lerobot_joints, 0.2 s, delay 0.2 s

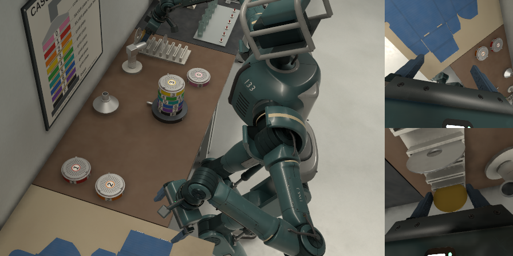R joints 104 81 -124 86 -96 48 -155, 481 -555 825, 39 -10 -92, 27 96 1, 78. L joints 121 105 -95 123 -86 93 -132, 335 447 1014, 36 -8 -93, 45 -86 25, 110. Torso joints 337. Base. Camera 344 1127 2141, -4 -67 -74, -100 -3 9
{"right_j1.pos": 104.3, "right_j2.pos": 80.8, "right_j3.pos": -124.5, "right_j4.pos": 86.0, "right_j5.pos": -96.0, "right_j6.pos": 47.7, "right_j7.pos": -155.2, "right_grip.pos": 71, "left_j1.pos": 120.8, "left_j2.pos": 105.5, "left_j3.pos": -95.2, "left_j4.pos": 122.6, "left_j5.pos": -85.7, "left_j6.pos": 93.2, "left_j7.pos": -131.8, "left_grip.pos": 100, "t1.pos": 336.7, "forward.pos": 0.0, "left.pos": 0.0, "turn_left.pos": 0.0}

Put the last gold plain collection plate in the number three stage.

{"right_j1.pos": 110.7, "right_j2.pos": 80.8, "right_j3.pos": -118.8, "right_j4.pos": 88.6, "right_j5.pos": -94.4, "right_j6.pos": 65.6, "right_j7.pos": -152.7, "right_grip.pos": 65, "left_j1.pos": 120.8, "left_j2.pos": 105.5, "left_j3.pos": -95.2, "left_j4.pos": 122.6, "left_j5.pos": -85.7, "left_j6.pos": 93.2, "left_j7.pos": -131.9, "left_grip.pos": 100, "t1.pos": 336.8, "forward.pos": 0.0, "left.pos": 0.0, "turn_left.pos": 0.0}
